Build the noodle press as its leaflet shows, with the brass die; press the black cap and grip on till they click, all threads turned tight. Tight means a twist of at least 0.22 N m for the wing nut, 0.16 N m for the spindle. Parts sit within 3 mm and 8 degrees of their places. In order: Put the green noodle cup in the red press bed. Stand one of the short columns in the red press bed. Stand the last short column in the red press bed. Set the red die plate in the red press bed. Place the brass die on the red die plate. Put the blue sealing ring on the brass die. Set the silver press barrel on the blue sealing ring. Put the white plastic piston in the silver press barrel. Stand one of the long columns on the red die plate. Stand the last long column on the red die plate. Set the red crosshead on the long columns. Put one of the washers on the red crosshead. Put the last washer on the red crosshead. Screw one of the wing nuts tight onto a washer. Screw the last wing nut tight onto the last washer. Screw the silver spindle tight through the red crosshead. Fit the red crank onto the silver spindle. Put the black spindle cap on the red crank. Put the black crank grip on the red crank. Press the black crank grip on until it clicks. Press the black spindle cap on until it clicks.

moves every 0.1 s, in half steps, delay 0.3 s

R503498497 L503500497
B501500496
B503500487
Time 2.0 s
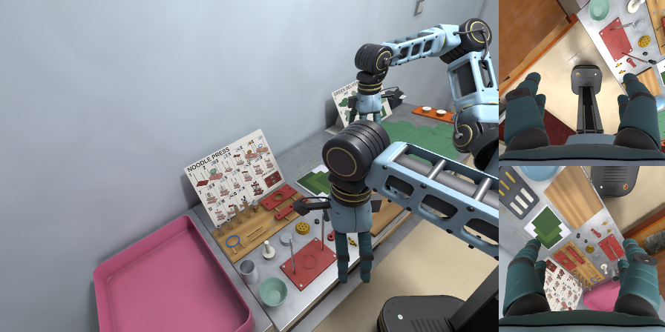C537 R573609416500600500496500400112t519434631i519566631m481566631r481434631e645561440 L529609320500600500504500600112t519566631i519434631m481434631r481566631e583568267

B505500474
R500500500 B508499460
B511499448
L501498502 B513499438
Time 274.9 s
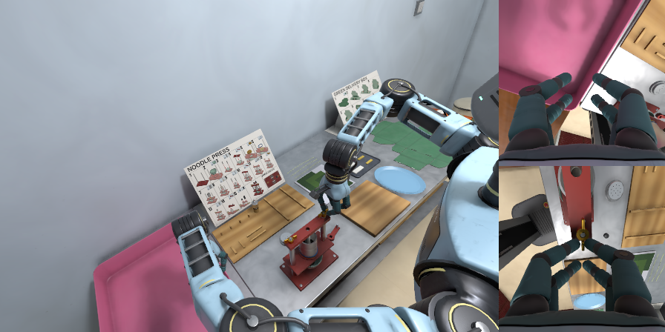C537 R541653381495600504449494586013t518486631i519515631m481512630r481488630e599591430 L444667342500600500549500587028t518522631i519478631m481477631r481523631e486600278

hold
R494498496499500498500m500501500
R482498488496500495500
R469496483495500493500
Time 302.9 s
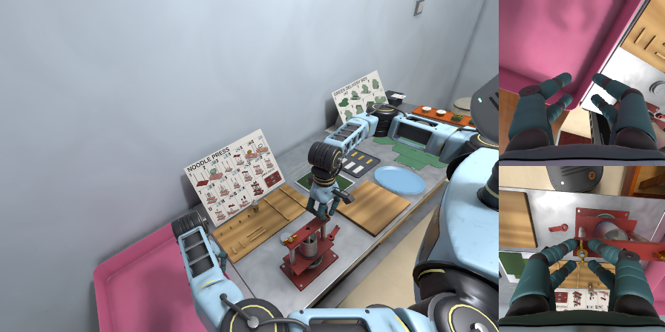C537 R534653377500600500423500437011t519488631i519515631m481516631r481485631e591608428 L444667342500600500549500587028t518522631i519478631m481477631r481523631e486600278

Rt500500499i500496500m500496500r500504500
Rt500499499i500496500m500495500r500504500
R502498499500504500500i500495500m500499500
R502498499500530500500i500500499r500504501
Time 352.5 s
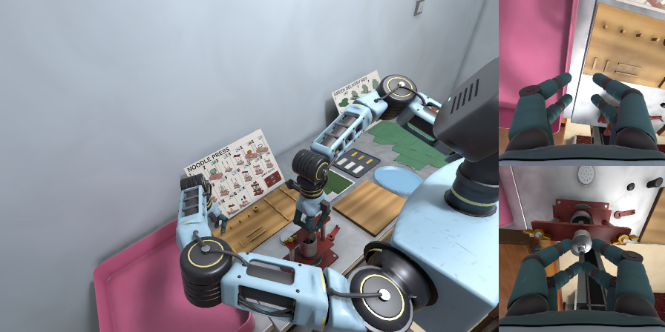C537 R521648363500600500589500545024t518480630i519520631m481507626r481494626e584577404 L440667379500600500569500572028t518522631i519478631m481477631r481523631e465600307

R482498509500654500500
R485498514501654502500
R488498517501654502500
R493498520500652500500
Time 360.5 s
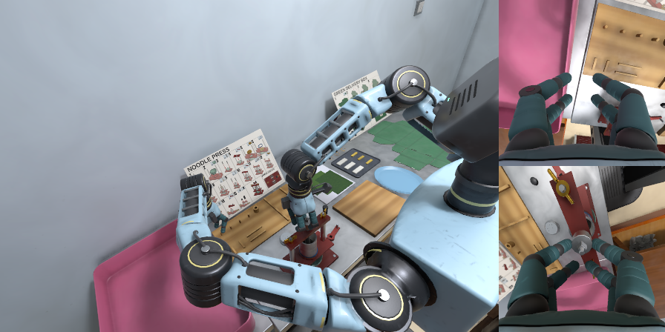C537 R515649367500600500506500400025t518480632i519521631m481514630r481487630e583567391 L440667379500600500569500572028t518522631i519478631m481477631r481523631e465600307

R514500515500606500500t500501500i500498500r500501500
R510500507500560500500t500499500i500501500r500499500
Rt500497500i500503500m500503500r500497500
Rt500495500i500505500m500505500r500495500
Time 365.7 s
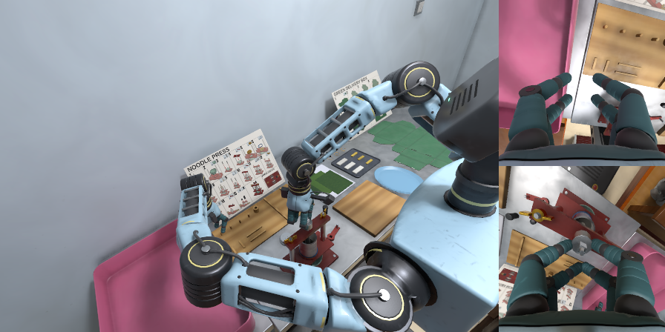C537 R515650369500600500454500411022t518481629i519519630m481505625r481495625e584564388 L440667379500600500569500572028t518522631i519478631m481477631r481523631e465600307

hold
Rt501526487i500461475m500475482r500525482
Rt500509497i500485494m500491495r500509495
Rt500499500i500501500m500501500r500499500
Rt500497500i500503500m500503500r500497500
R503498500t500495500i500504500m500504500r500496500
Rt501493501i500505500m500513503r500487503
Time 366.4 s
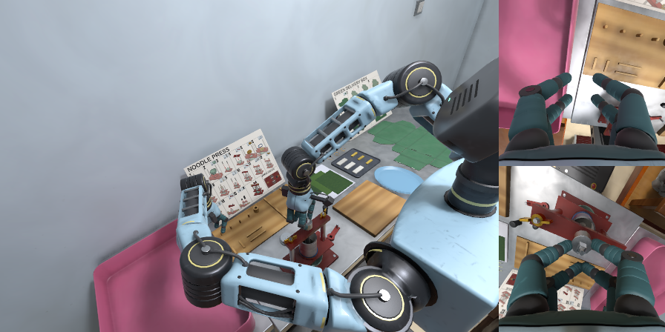C537 R515650369500600500450500413024t517480630i519520630m481506625r481495625e584564387 L440667379500600500569500572028t518522631i519478631m481477631r481523631e465600307

Rt501495501i500505500m500515504r500485504
Rt501499501i500502500m500514504r500486504
Rt500500501m500509503r500491503
Rm500506502r500494502
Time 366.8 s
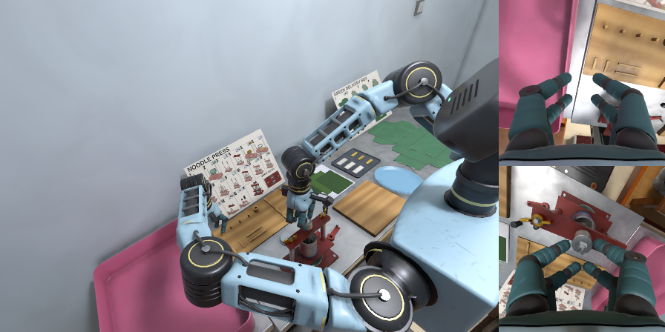C537 R515650370500600500449500414035t518474630i519525631m481513627r481487627e584564387 L440667379500600500569500572028t518522631i519478631m481477631r481523631e465600307

R504496499
R504476499
R504452499t500498499i500502500m500503500r500497500
R507430502500494503500
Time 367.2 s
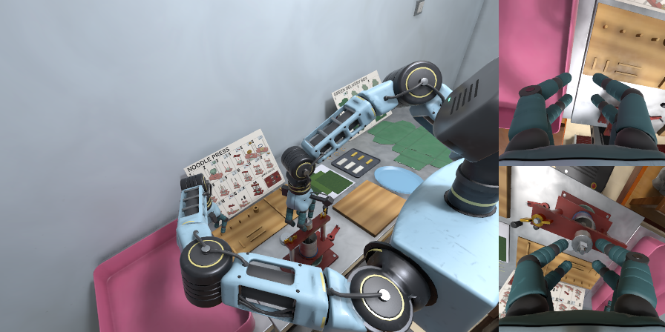C537 R515650370500600500449500414037t518473631i519527631m481525631r481475631e584564387 L440667379500600500569500572028t518522631i519478631m481477631r481523631e465600307

R515424506502484506500t500499500
R533442518506462515500
R553466530509436526500
R570496543508414537500
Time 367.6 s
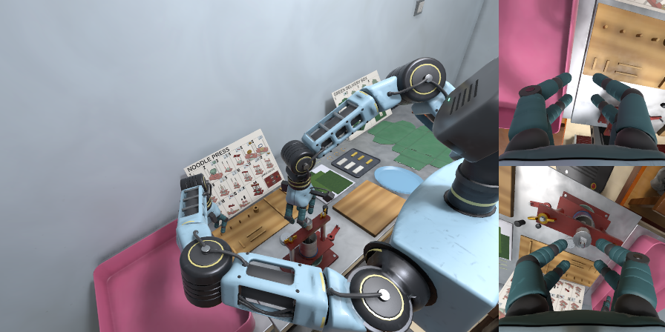C537 R515642370499600500450500413040t518472631i519528631m481528631r481472631e587560387 L440667379500600500569500572028t518522631i519478631m481477631r481523631e465600307

R580514550504400542500
R581528552498398544500
R575534546494404542500
R559532536492424533500
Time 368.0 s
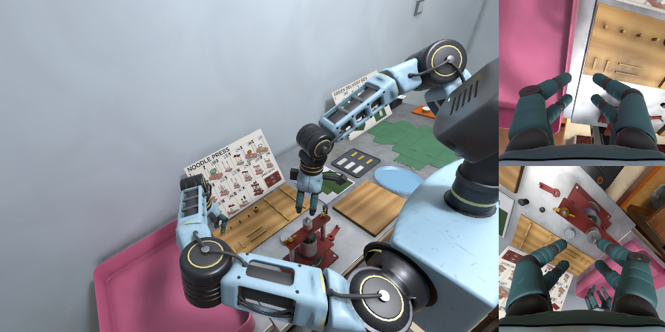C537 R523637375483599501485499401041t518472631i519528631m481528631r481472631e605556398 L440667379500600500569500572028t518522631i519478631m481477631r481523631e465600307

R545528526492444523500
R541534524492448519500
R543550528489444518500
R543580530486442518500
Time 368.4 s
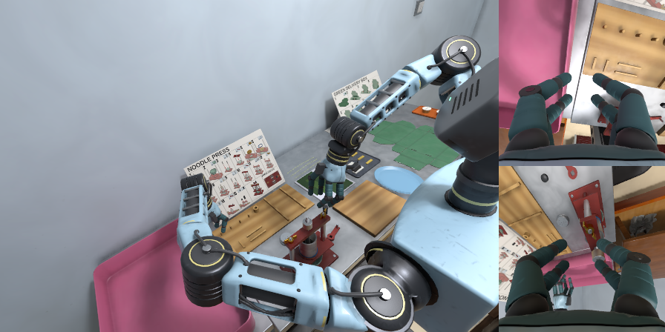C537 R534642382464592484537498407041t518472631i519528631m481528631r481472631e624567415 L441667380500600500569500572028t518522631i519478631m481477631r481523631e465600307

R540608530485450516500
R527626520490466510500
R516630508e482566523
R507626500e466548515
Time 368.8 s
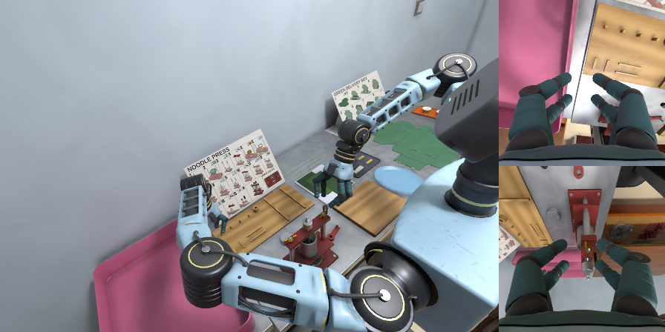C537 R541651387462586466564498423041t518472631i519528631m481528631r481472631e633585425 L441666379500600500569500572028t518522631i519478631m481477631r481523631e465600307

R503624498e460544513
R502618499501500502500e457548510
R502608499e462548509
R504584499
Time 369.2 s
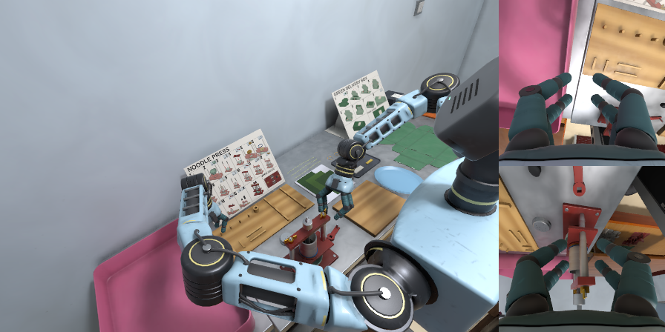C537 R543673388464584459572498431041t518472631i519528631m481528631r481472631e630595429 L441667379500600500569500572028t518522631i519478631m481477631r481523631e465600307

R504556499
R502530499
R502514499
hold
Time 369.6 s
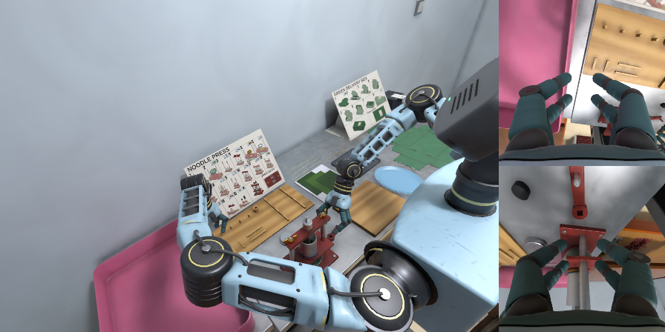C537 R543690388463583459573498431041t518472631i519528631m481528631r481472631e624603430 L441667379500600500569500572028t518522631i519478631m481477631r481523631e465600307

hold
hold
R500512500500496500500
R500526500500492500500
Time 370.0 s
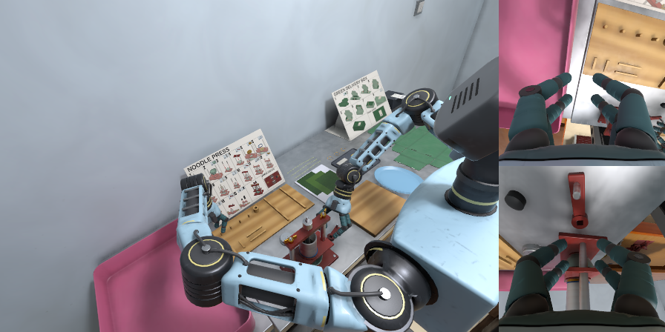C537 R543693388463584459572498431041t518472631i519528631m481528631r481472631e623603430 L441667379500600500569500572028t518522631i519478631m481477631r481523631e465600307

R500546500500492500500
R503554500
R503550500
R502536499
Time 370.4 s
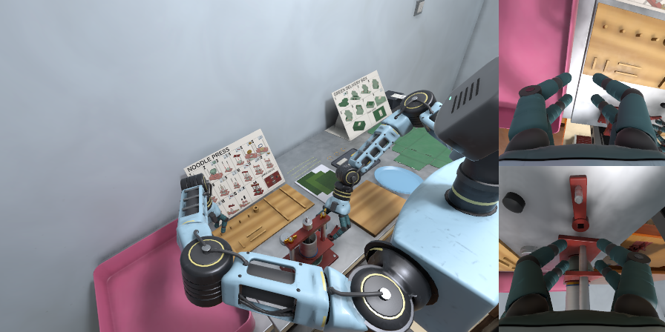C537 R543697388465584458575498433041t518472631i519528631m481528631r481472631e622607430 L441667379500600500569500572028t518522631i519478631m481477631r481523631e465600307

R502520499
hold
hold
Rt501505500i500496500m500495500r500504500
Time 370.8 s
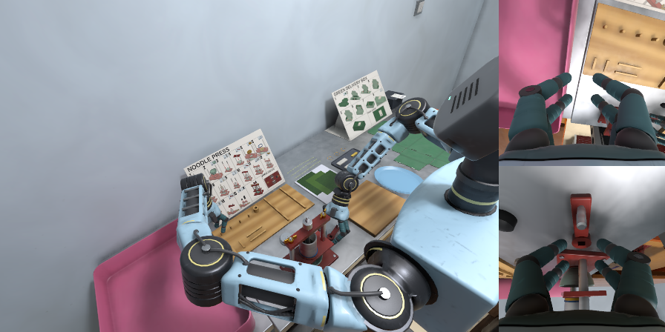C537 R543704388465584458575498434041t518472631i519528631m481528631r481472631e620611430 L441667379500600500569500572028t518522631i519478631m481477631r481523631e465600307

hold
Rt501505500i500496500r500504500
R503502498t500505500i500496500m500495500r500504500
Rt500505500i500496500m500495500r500504500
Rt500505500i500496500r500504500
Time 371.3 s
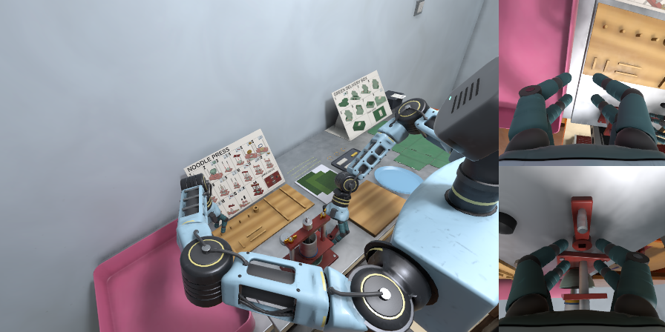C537 R543704389465584458575499434035t518475631i519525631m481525631r481475631e620611430 L440667379500600500569500572028t518522631i519478631m481477631r481523631e465600307

Rt500505500i500496500m500495500r500504500
Rt500505500i500496500m500495500r500504500
Rt501501499i500501500r500504500
Rm500495500r500504500
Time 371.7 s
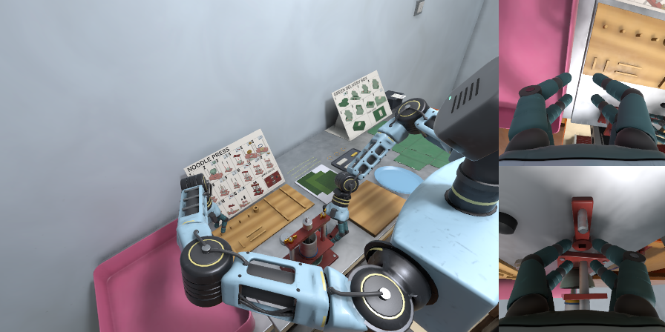C537 R543704389465584458575499434027t518479631i519522631m481520631r481479631e620611430 L441667379500600500569500572028t518522631i519478631m481477631r481523631e465600307

Rm500495500r500504500
Rt501500500r500504500
Rt500499500m500495500r500504500
Rm500495500r500504500
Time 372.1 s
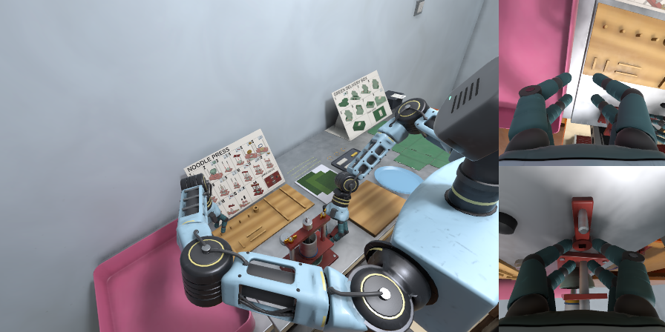C537 R543704389465584458575499434027t518480631i519522631m481514631r481484631e620611430 L441667379500600500569500572028t518522631i519478631m481477631r481523631e465600307

Rr500504500
Rm500495500r500499500
Ri500499500m500499500r500501500
Rt500507499i500488497m500490495r500511496
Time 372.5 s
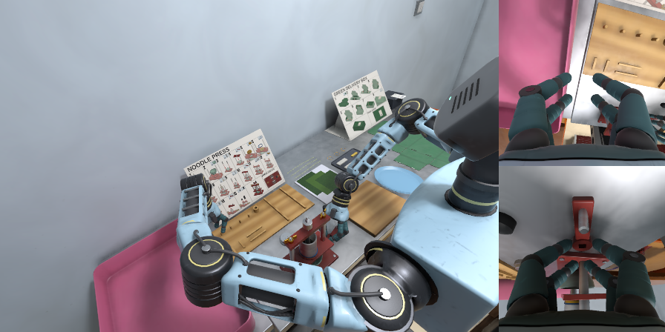C537 R543704389465584458575498434028t518479630i519522631m481509631r481488631e620611430 L441667379500600500569500572028t518522631i519478631m481477631r481523631e465600307

Rt500514495i500477491m500481488r500521489
Rt501518493i500472487m500476484r500525485
Rt501518493i500474488
Ri500474488r500523486
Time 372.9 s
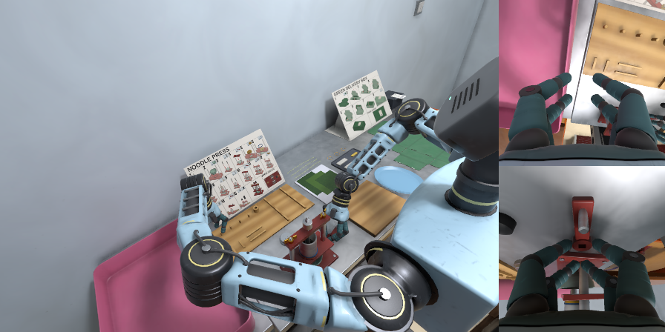C537 R543704389465584458575498434024t518480630i519520631m481504630r481492630e620611430 L441667379500600500569500572028t518522631i519478631m481477631r481523631e465600307

hold
hold
R503488498
R503470498
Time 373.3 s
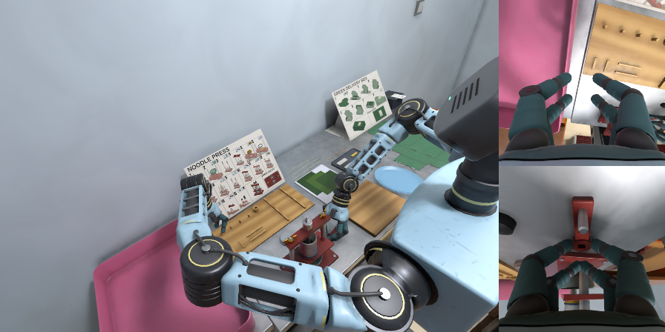C537 R543704389465584458575498434022t519481630i519519630m481503629r481493629e620611430 L441667379500600500569500572028t518522631i519478631m481477631r481523631e465600307

R502438499t500515494i500477490m500481488r500520489
R502406499t500509497i500485495m500488494r500512494
R502376499t500508498i500487496m500490495r500510495
R502354499t500510497i500484494m500487493r500513493
